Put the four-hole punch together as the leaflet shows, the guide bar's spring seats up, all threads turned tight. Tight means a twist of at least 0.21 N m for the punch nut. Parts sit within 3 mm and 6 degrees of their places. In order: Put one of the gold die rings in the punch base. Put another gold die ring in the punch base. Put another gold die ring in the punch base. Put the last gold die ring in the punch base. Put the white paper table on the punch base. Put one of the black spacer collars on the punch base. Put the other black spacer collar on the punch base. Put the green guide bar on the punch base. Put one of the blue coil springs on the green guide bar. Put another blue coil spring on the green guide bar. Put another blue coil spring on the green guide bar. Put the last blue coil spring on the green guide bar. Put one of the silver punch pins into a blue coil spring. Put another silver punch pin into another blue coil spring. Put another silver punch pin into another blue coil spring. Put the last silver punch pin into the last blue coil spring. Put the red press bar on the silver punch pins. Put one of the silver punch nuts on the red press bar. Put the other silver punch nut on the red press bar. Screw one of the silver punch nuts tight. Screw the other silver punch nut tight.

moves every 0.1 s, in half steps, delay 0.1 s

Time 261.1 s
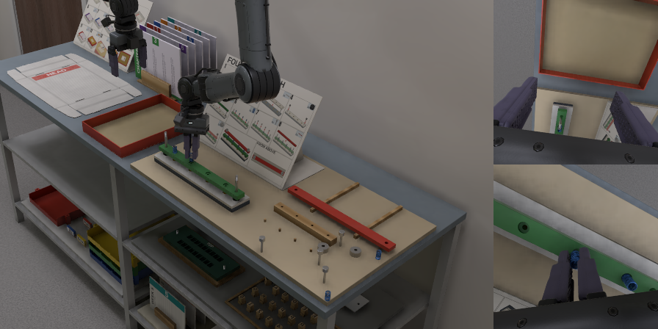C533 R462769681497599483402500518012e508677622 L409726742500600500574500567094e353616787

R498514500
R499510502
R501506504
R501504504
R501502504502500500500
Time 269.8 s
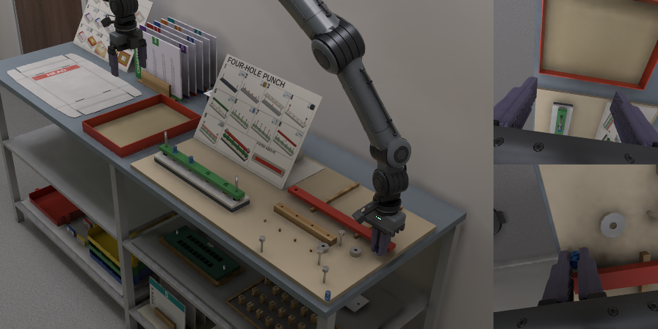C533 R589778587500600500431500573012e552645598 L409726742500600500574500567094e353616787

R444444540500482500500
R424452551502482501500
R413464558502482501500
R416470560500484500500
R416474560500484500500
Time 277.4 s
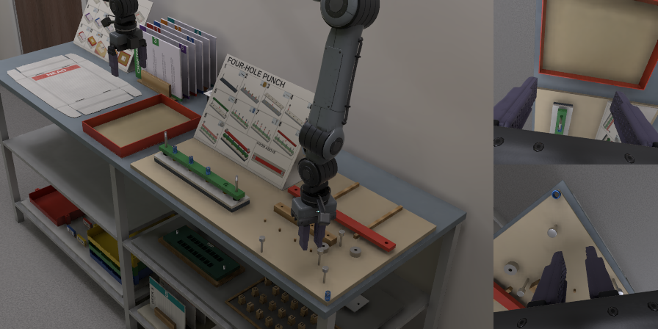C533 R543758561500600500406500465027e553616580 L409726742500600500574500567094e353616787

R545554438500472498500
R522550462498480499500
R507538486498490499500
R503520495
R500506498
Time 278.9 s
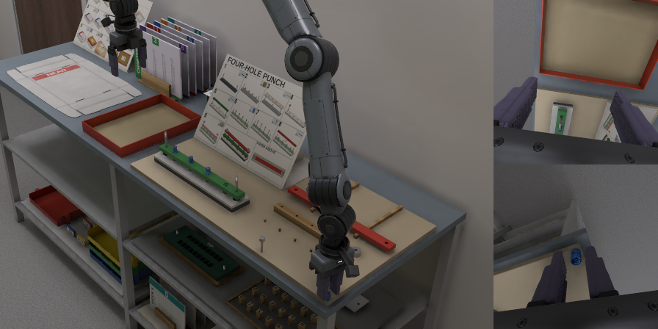C533 R553782548500600500416500446027e537648588 L409726742500600500574500567094e353616787

hold
hold
R504498501500500500473
hold
R500500500
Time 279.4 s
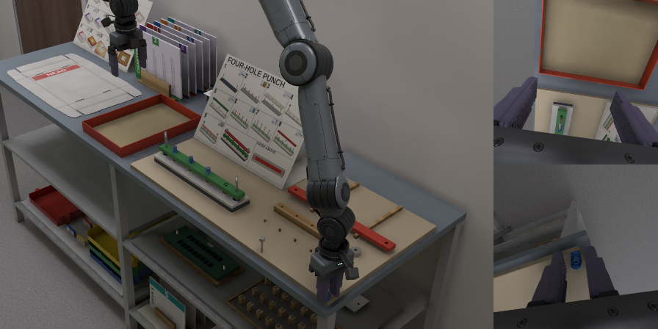C533 R553783547500600500416500446027e534651589 L409726742500600500574500567094e353616787

hold
hold
hold
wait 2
R500486500
R499468504500502500500
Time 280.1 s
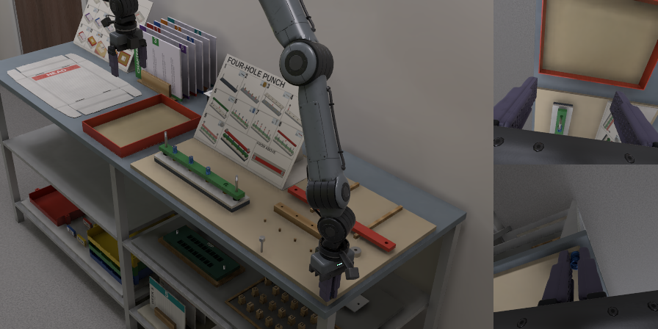C533 R553783548500600500416500446012e534651589 L409726742500600500574500567094e353616787

R493448514500506500500
R482440527500508500500
R473438542500510500500
R461440561500512502500
R452446575502512501500
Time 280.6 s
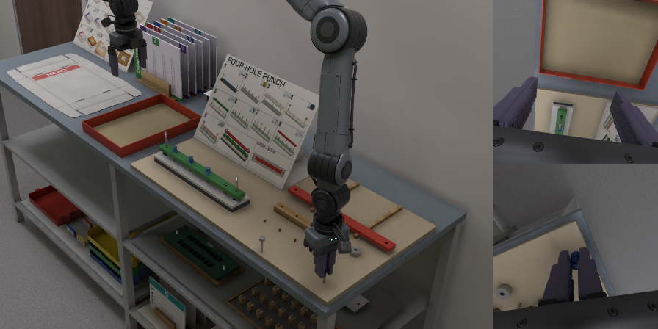C533 R549768555501600499412500452012e549630584 L409726742500600500574500567094e353616787

R446456583502512501500
R445464585500514502500
R446468589500514500500
R445472587502512500500
R445478587502512501500
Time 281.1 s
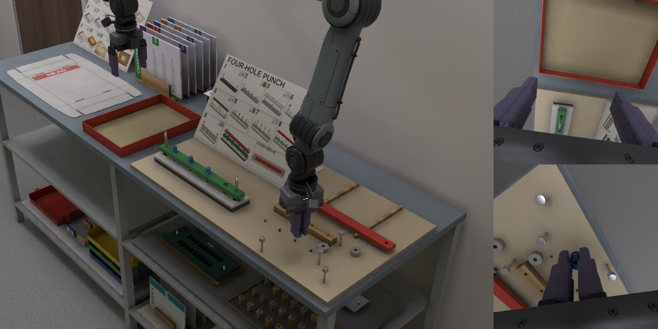C533 R534757578500600499407500463012e554614581 L409726742500600500574500567094e353616787

R445482587500512502500
R444484590500512500500
R444486590500514500500e503526512
R444490590500514500500e506532515
R446492589502512500500
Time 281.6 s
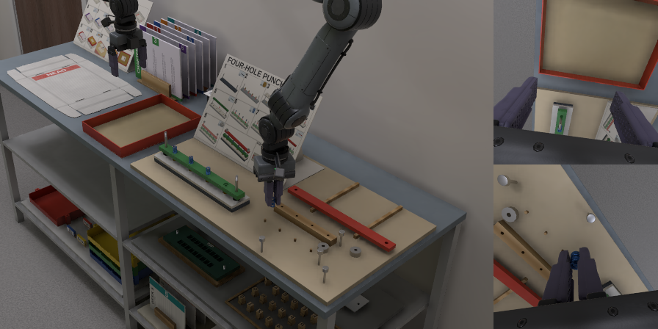C533 R519752602500600500403500475012e555616582 L409726742500600500574500567094e353616787

R444494590500512500500
R444498590500512500500
R444502590500512500500
R444506590498514500500
R444510590494514499500e489580548
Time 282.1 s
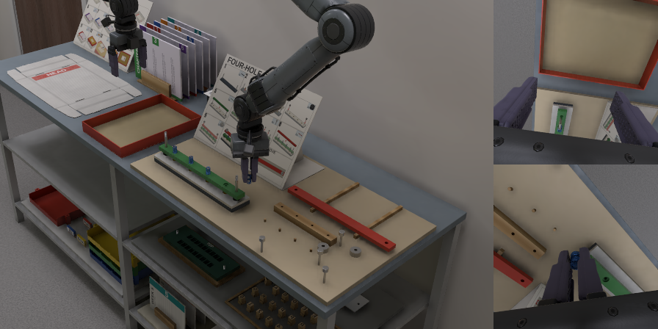C533 R503751627500600499401500486012e554630587 L409726742500600500574500567094e353616787

R446518589490514500500
R449528586490516500500
R456540572489514498500
R470556546487512499500
R485562522488508501500
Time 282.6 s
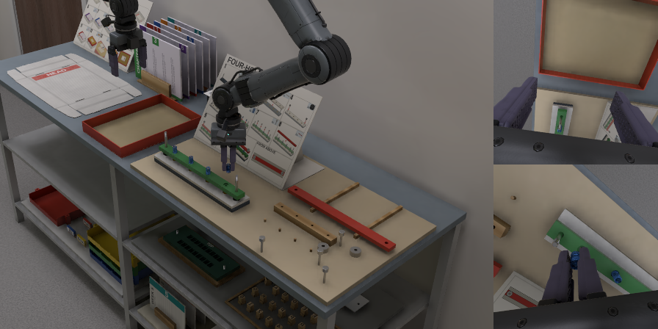C533 R490759649501600491400501500012e545653601 L409726742500600500574500567094e353616787

R495550505488504501500
R500532500492502502500
R500514500496500501500
hold
hold
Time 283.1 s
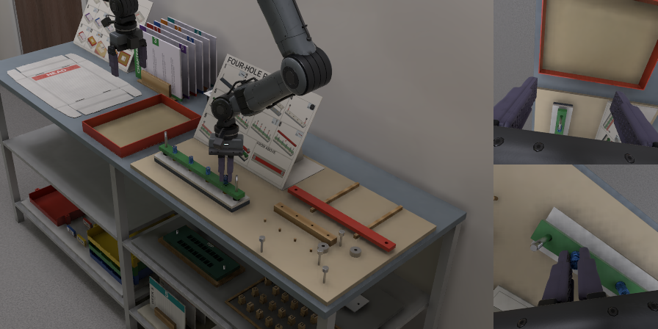C533 R489769651499599483400500503012e536663606 L409726742500600500574500567094e353616787

R500508502
R503514503
R501510504
R501504504
R500504502
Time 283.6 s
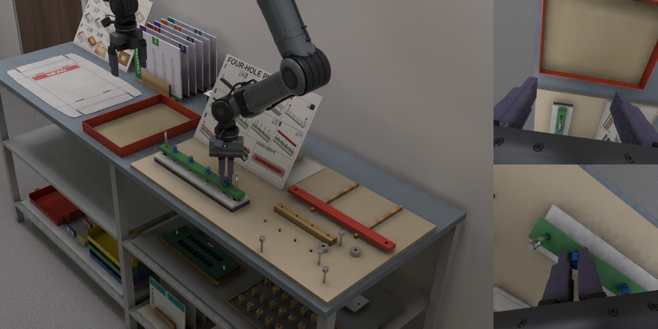C533 R489771651499599483400500503012e536663607 L409726742500600500574500567094e353616787

R501504504504500499500
R499502502512500499500
R500502498518500500500
R500504498521500501500
R500504498518500500500
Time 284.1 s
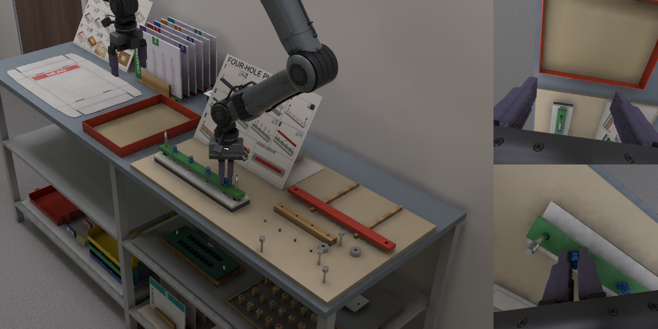C533 R489772652500600493400500503012e539661607 L409726742500600500574500567094e353616787

R500502498510500500500
R500502498
hold
hold
R500502500500500500511
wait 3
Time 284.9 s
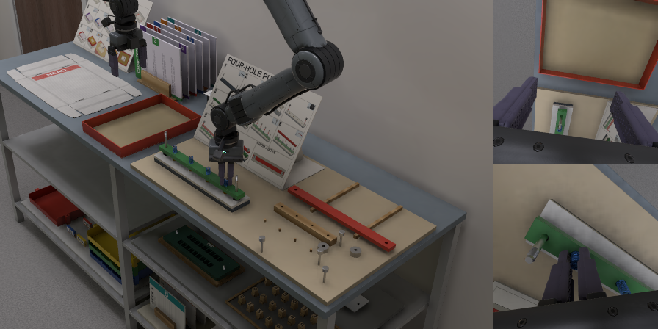C533 R489772651500600500400500503012e542659606 L409726742500600500574500567094e353616787

hold
hold
R500492498
R500478498
R501458496e518480491
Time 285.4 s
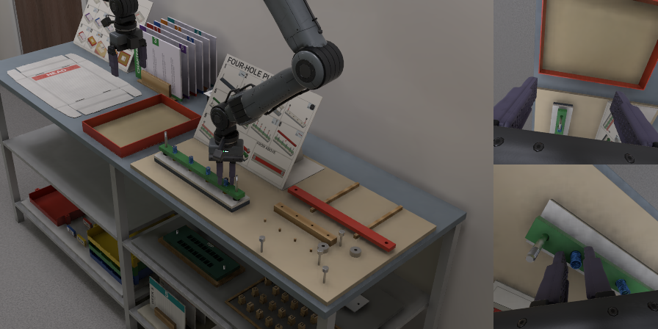C533 R489771651500600500400500503023e542659606 L409726742500600500574500567094e353616787

R504438493
R514436474500500500506
R523450443
R532466418500498500500
R537482409
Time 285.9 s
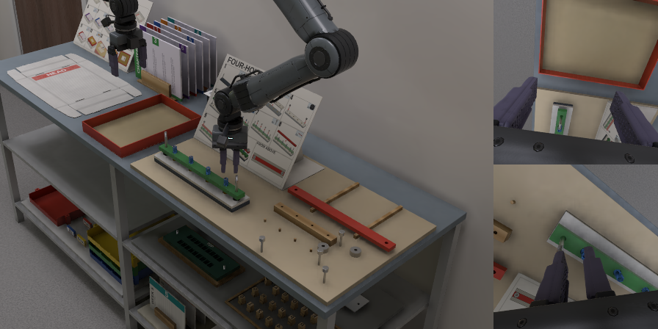C533 R493756642499600500400499503023e549649599 L409726742500600500574500567094e353616787

R541496408500494498500
R541504406500488500500
R539510406500484500500
R539516406500482500500e508462482
R537520409500482500500e507472488
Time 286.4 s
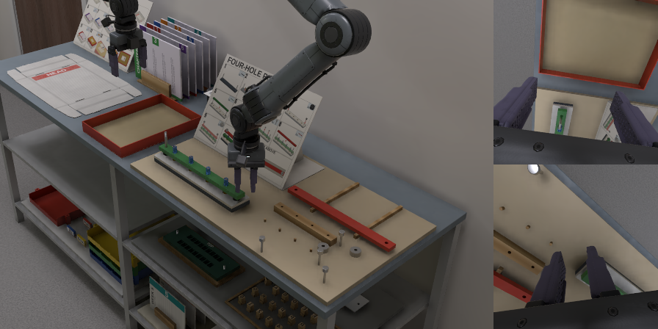C533 R503756617500600500400500493029e552633588 L409726742500600500574500567094e353616787

R540524410500482500500
R536532413500482500500
R533542422500482500500
R522544445500484500500
R510538473500490500500
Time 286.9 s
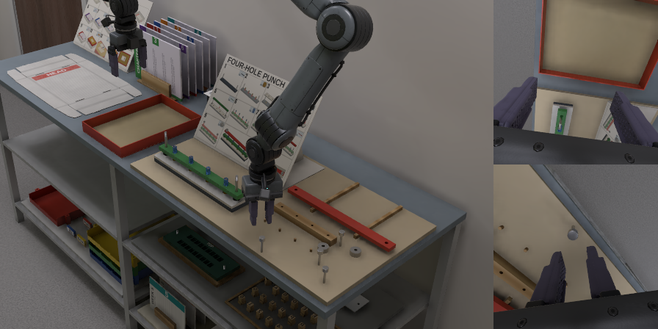C533 R513765594500600500403500476029e553629586 L409726742500600500574500567094e353616787

R502526493
R500512500
hold
hold
hold
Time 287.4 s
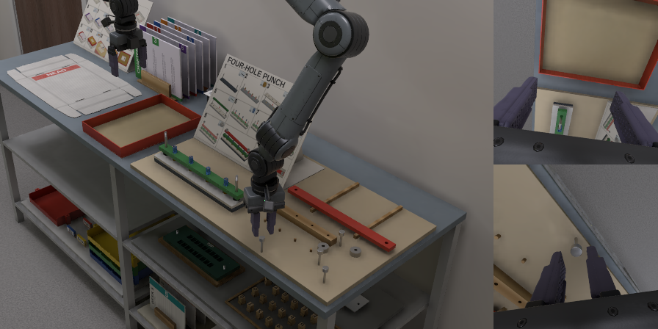C533 R514770592500600500404500473029e551633587 L409726742500600500574500567094e353616787

R500512498
R501522494
R499526496
R500522498
R500514502
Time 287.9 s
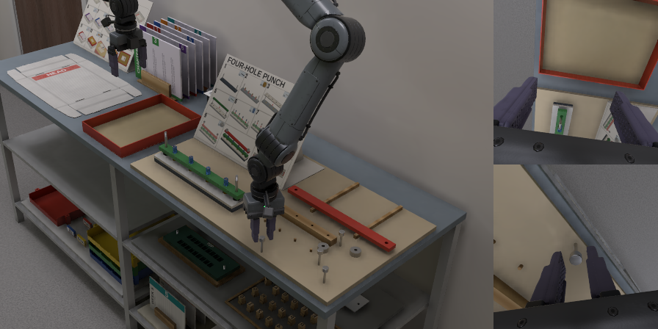C533 R514774591500600500404500473029e550636588 L409726742500600500574500567094e353616787

hold
R500500500
R500500500500500500471
hold
hold
hold
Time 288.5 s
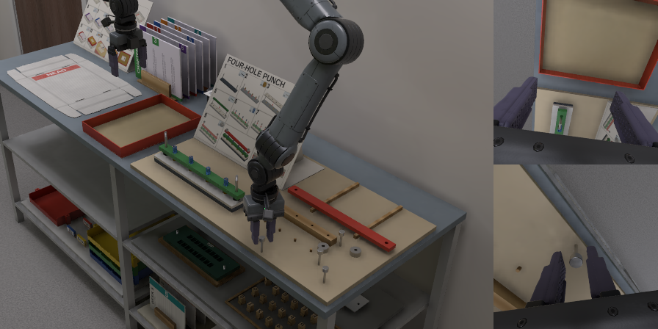C533 R514776591500600500404500473025e549638589 L409726742500600500574500567094e353616787

hold
hold
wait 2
R499484502
R494466508500502500500
R480454529500508500500
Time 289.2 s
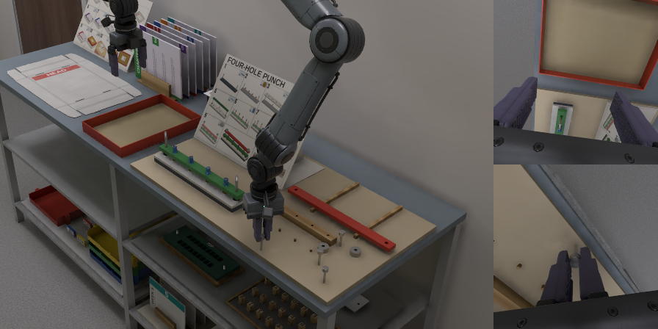C533 R514773591500600500404500473014e550637588 L409726742500600500574500567094e353616787

R465450558500512500500
R453454577500512500500e507494504
R449462585500510500500e503512512
R445468587500510500500e497524513
R443474588500510500500e492534516
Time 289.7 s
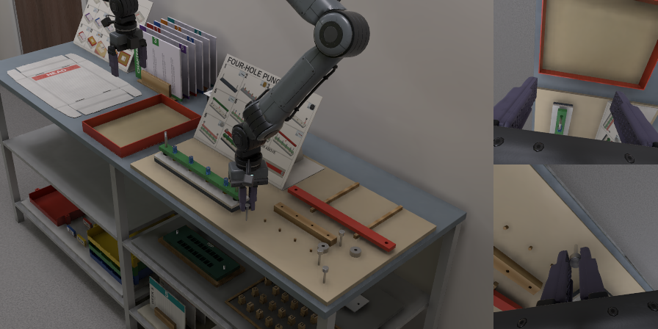C533 R502761609500600500401500483014e552633588 L409727742500600500574500567094e353616787

R443478588502510500500e487542522
R444480590502510500500e484548527
R444482590500510500500e481552531
R444482590500510500500e478556536
R444484590500508500500
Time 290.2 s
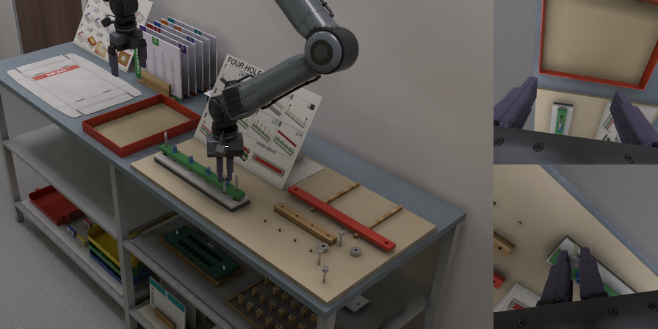C533 R487755634500600500400500493014e548645594 L409726742500600500574500567094e353616787

R446486589500508500500
R444488590500510500500
R442488590500510500500
R442490590500506500500
R444492590500504500500
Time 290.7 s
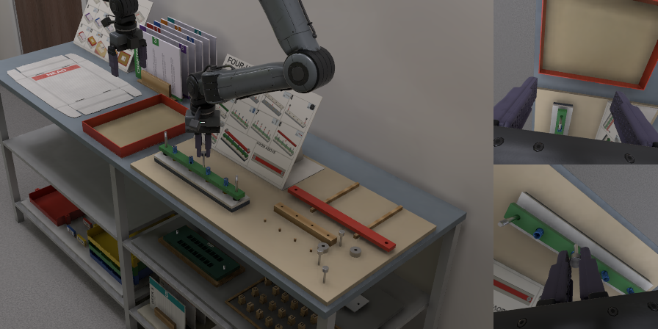C533 R471751659500600500400500501014e538661605 L409726742500600500574500567094e353616787

R444494590
R444496590
R444500590
R445502587
R450510580
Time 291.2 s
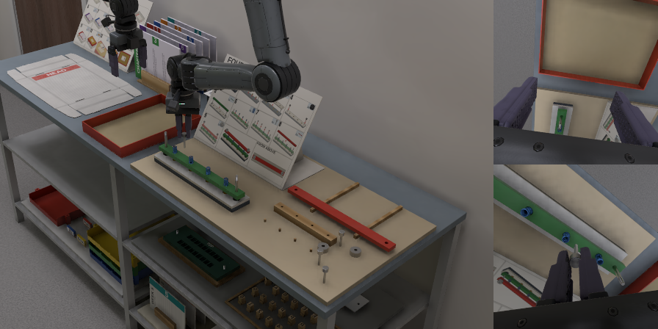C533 R455750684500600500400500502014e520675620 L409726742500600500574500567094e353616787

R458518566
R476524539
R491526514
R500516500
hold
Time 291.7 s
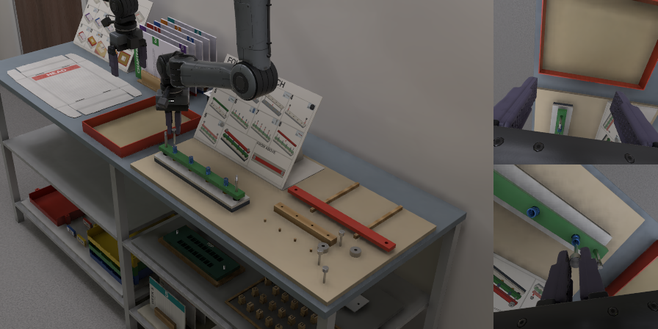C533 R448756696500600500400500502014e507679631 L409726742500600500574500567094e353616787

R500500500
hold
R500502500
R500514500
R500526500498500500500
R500532500
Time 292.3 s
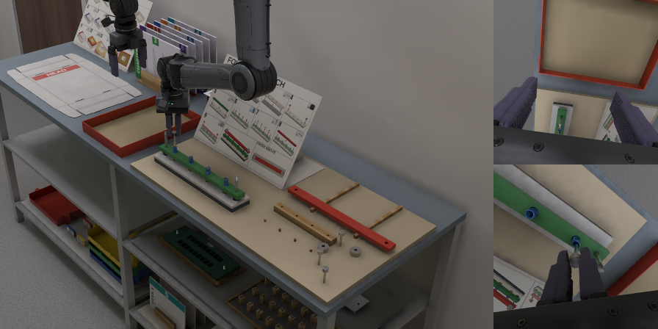C533 R448758696500600500400500502014e506679631 L409726742500600500574500567094e353616787

R500532500
R502526500
R500516500
R500506500
hold
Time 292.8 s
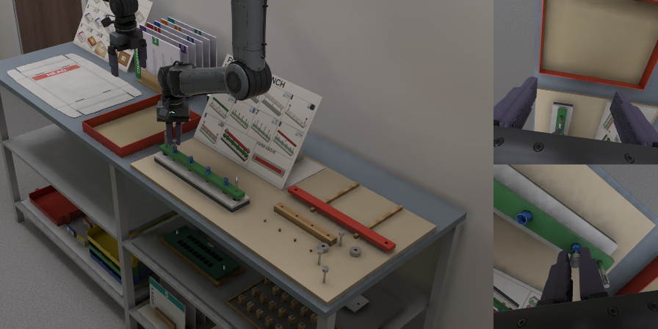C533 R448765696500600499400500502014e503680631 L409726742500600500574500567094e353616787

hold
R500508500
R500516500
R500516500
R500512500
hold
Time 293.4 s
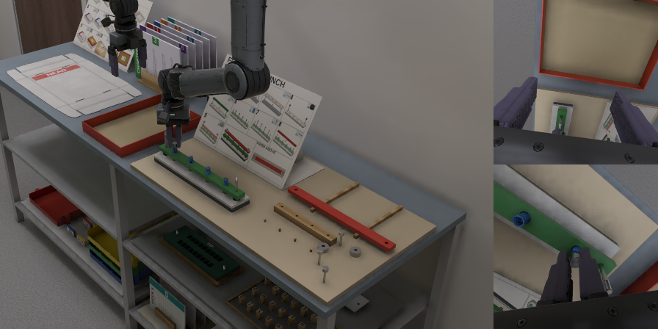C533 R448768695500600499400500502014e502680631 L409726742500600500574500567094e353616787

hold
R500502500500500500510
hold
hold
hold
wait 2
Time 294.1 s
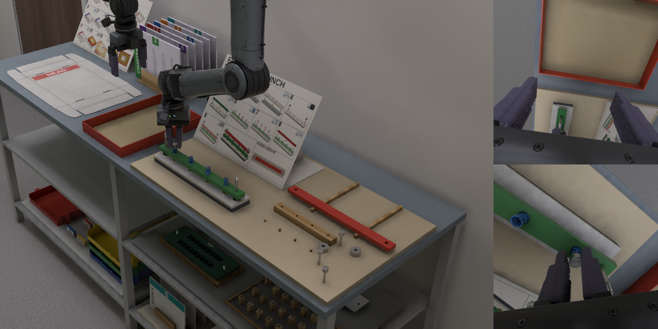C533 R448768696500600499400500502024e502680631 L409727742500600500574500567094e353616787

R500496500
R501482498
R510468491502500500505
R535460473
R560458452
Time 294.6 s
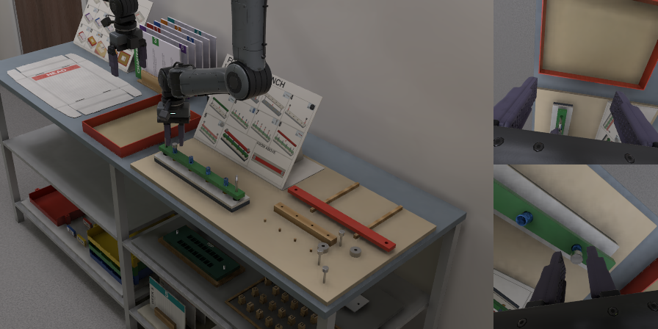C533 R449764695500600500400500502029e504679630 L409726742500600500574500567094e353616787

R576464438
R580474433
R584484430
R584488430e548452416
R584492430e538446419
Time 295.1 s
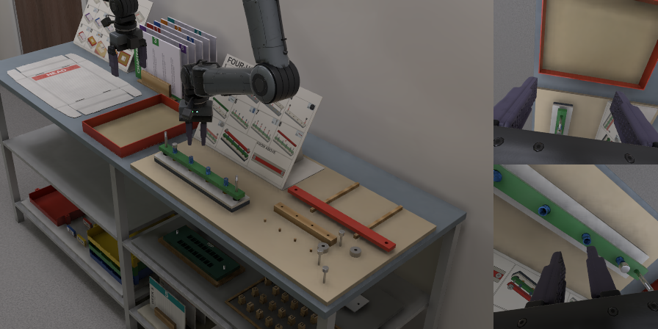C533 R469756679500600500400500502029e520671610 L409726742500600500574500567094e353616787

R584494432500502500500e528442421
R584498430500508500500
R584500432500516500500
R584500432500522500500
R584500430500524500500
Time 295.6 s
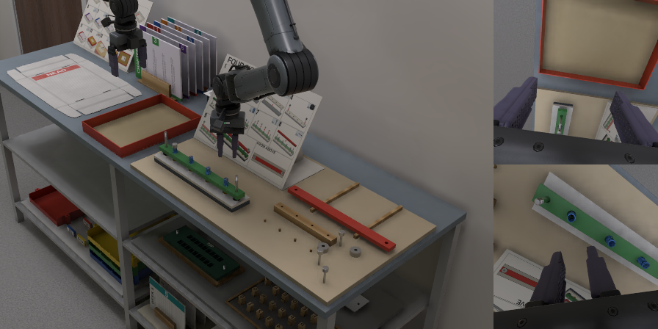C533 R492754660500600500400500509029e527655589 L409726742500600500574500567094e353616787

R584502430500524500500
R584504432500524500500e543438475
R584506432500524500500
R586506432500524498500
R583508428500524500500
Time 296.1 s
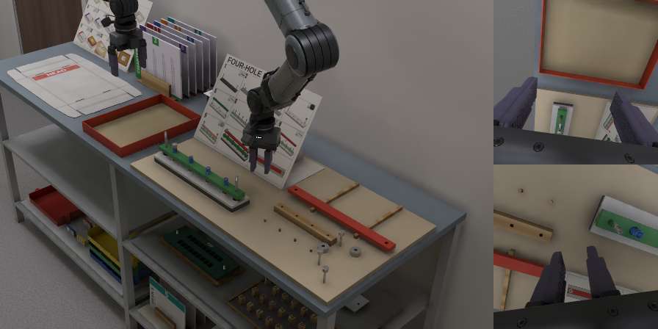C533 R515755641500600500405500531029e537638579 L409726742500600500574500567094e353616787

R584510430500524500500
R584510432500524500500
R582512433500524500500
R582514431500524500500
R582516431498526500500
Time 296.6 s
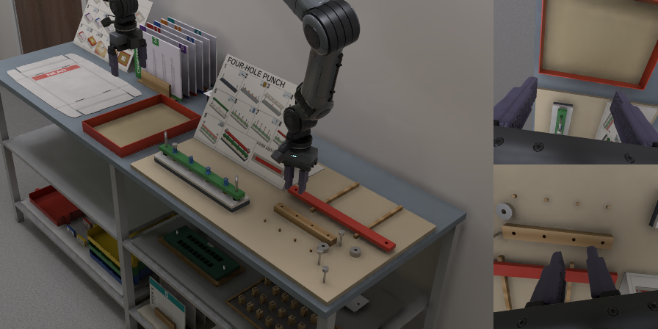C533 R539758622500600500415500552029e545625577 L409726742500600500574500567094e353616787

R584518432498526500500
R581522435500528500500
R576528438500530498500
R563534448500530498500
R538534470500522500500
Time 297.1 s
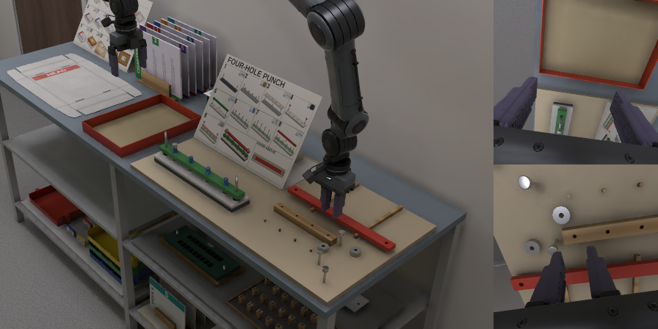C533 R561764603500600500431500573029e546624578 L409726742500600500574500567094e353616787

R514528488500512500500
R501518498
hold
hold
hold
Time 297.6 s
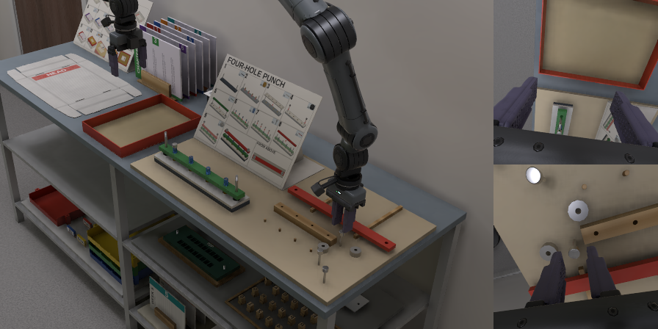C533 R566770599500600500440500580029e543631579 L409726742500600500574500567094e353616787

R501512498
R503524497
R500526500
R500522500
R502514500
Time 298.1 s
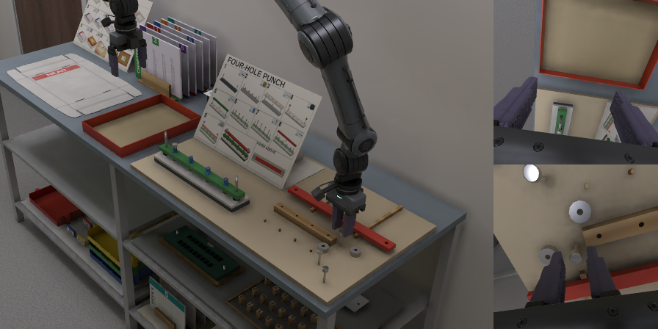C533 R566774599500600500440500580029e542635581 L409726742500600500574500567094e353616787

hold
hold
R500498498500500500470
hold
hold
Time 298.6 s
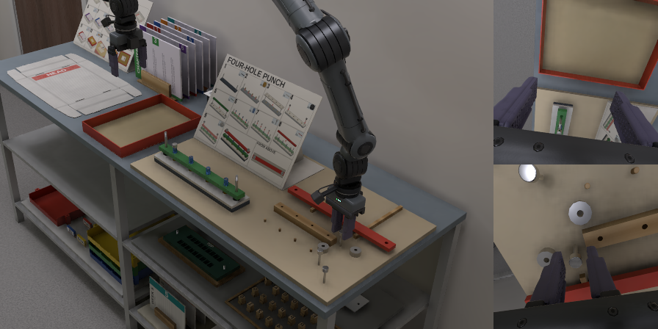C533 R566775598500600500440500580029e541637581 L409726742500600500574500567094e353616787

hold
hold
hold
hold
hold
R500484500
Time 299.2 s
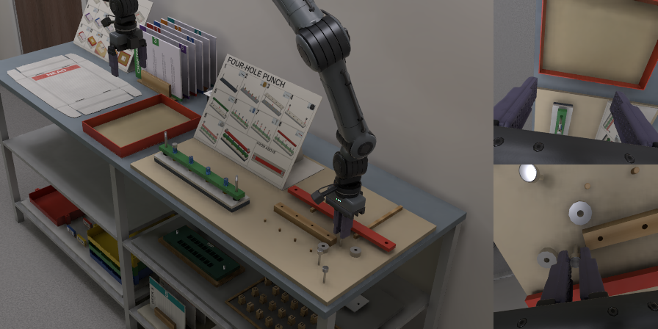C533 R566775598500600500440500580014e541636581 L409726742500600500574500567094e353616787

R499464502
R485448514
R464442529
R441448545
R425458557
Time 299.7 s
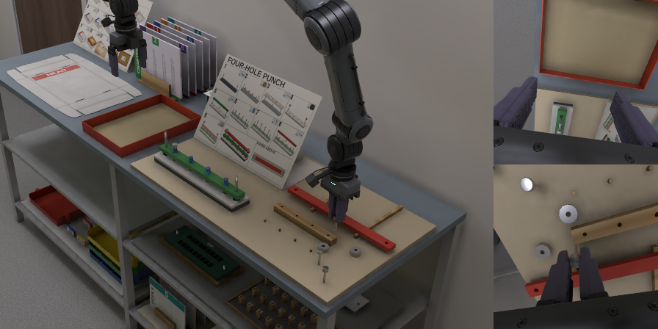C533 R561764603500600500440500580014e545626578 L409726742500600500574500567094e353616787

R419468563
R417472565
R417476565
R415480566
R415482566500496500500e482530500
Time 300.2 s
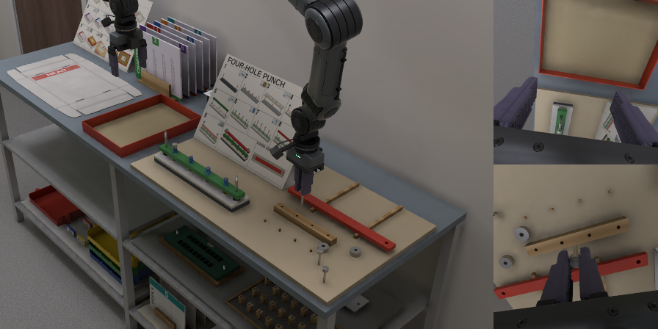C533 R538755620500600500440500580014e545622576 L409726742500600500574500567094e353616787

R416484568500494500500
R418486567500492500500
R415488566500492500500
R415490566500492500500
R415492566500492500500
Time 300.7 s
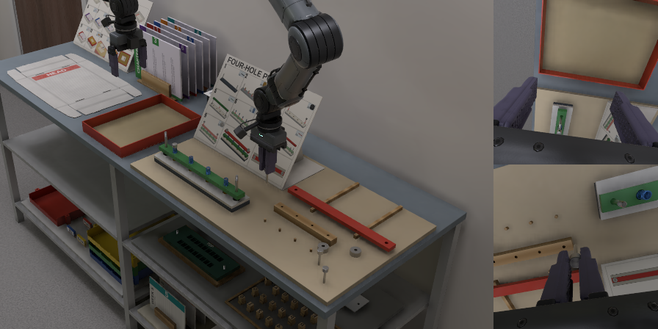C533 R515751639500600500435500576014e537633576 L409726742500600500574500567094e353616787

R416492568500490502500
R416492568500490500500
R416494568502492500500
R415496566502492500500e486564553
R417498565500490500500e501568572
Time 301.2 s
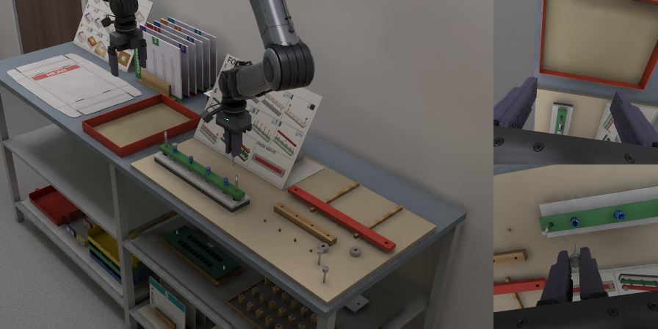C533 R491749657500600500429500570014e524650582 L409726742500600500574500567094e353616787

R418500567500490500500e505570587
R413504566500490500500e498568595
R412506562500488500500e486562596
R423514558500488500500e473550583
R436522549499490502500e462538563
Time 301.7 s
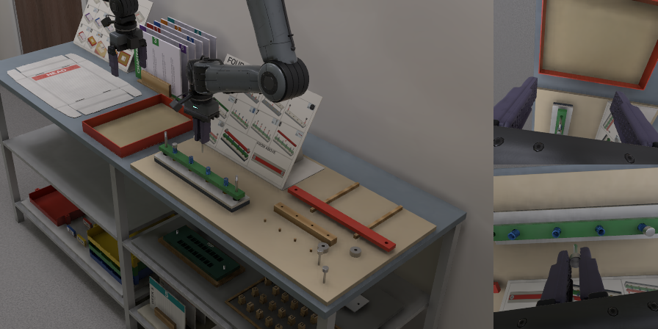C533 R469750675501600500422500562014e523669607 L409726742500600500574500567094e353616787

R460526528499492502500e466522531
R486526510e475508506
R498518499e487502497
Re496500499
hold
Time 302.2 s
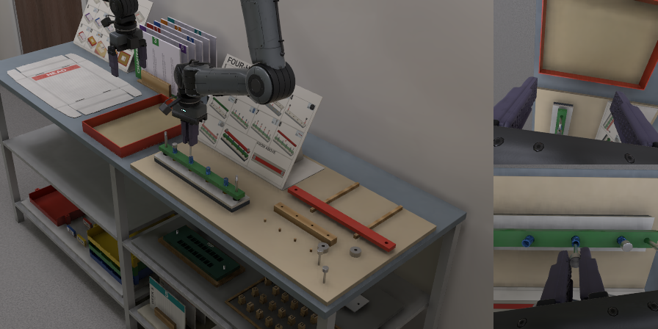C533 R461756681500600500419500559014e516674615 L409727742500600500574500567094e353616787

hold
R500514500
R500528500
R500532500
R500532500
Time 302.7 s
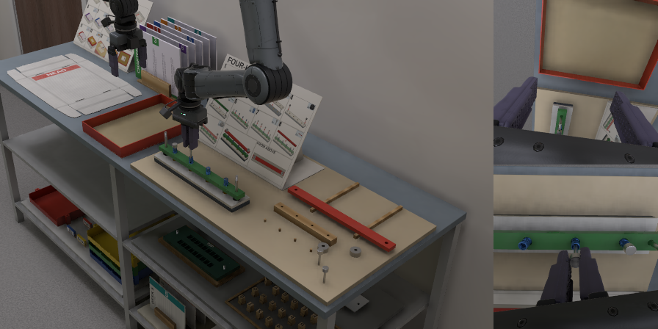C533 R461760681500600500419500559014e514674615 L409726742500600500574500567094e353616787

R500524500
R500514500
R500506500
hold
hold
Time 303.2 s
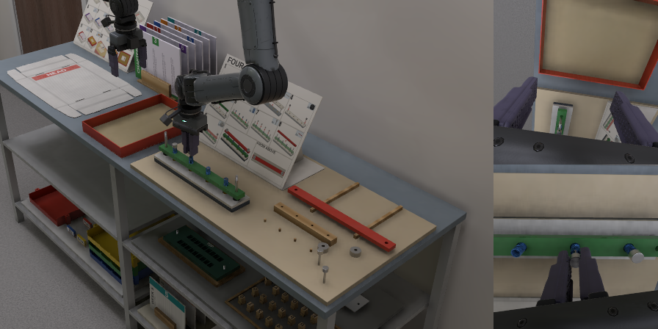C533 R462765681500600500419500559014e512675615 L409726742500600500574500567094e353616787

R500508500
R500516500
R500516500
R500512500
hold
